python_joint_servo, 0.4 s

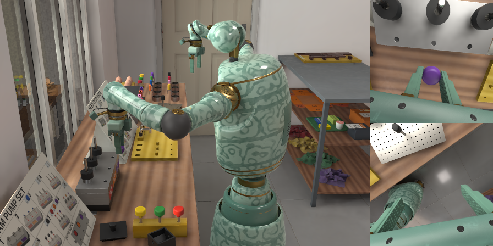R joints 132 80 -95 110 161 -145 90, 404 -429 253, 0 0 -100, 0 -100 0, 110. L joints 126 83 -106 112 -125 120 2, 419 434 160, 0 0 -100, 22 -97 0, 31. Torso joints 251. Base. Camera -251 1640 807, 30 -88 -37, -95 -33 0
right.servo_j([2.306, 1.403, -1.664, 1.920, 2.819, -2.534, 1.565])
right.gripper.move(0.110)
left.servo_j([2.196, 1.447, -1.844, 1.959, -2.176, 2.086, 0.028])
left.gripper.move(0.031)
torso.move(0.251)
base.move(0.000, 0.000, 0.000)

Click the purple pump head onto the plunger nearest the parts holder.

right.servo_j([2.297, 1.404, -1.663, 1.919, 2.807, -2.523, 1.555])
left.servo_j([2.216, 1.290, -1.851, 1.814, -2.123, 2.073, 0.332])
left.gripper.move(0.021)
torso.move(0.252)
